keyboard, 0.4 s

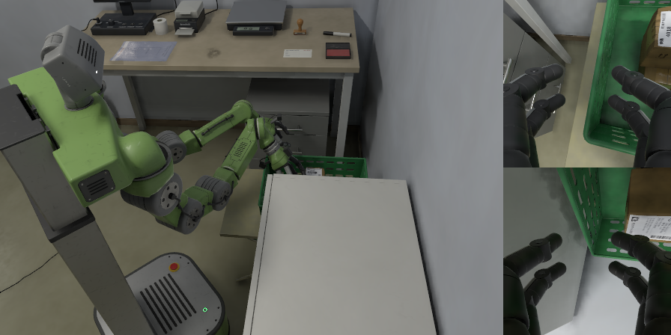R 104 1072 1052, 57 75 -33, 29 20 94, 50, tips 18 -33 147, 18 33 147, -18 33 147, -18 -33 147. L 66 1079 1303, 64 75 17, 3 20 -98, 50, tips 18 33 147, 18 -33 147, -18 -33 147, -18 33 147. Camera 1746, -4 68 73, 100 7 0

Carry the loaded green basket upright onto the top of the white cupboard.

R> f17 L> f17 w1
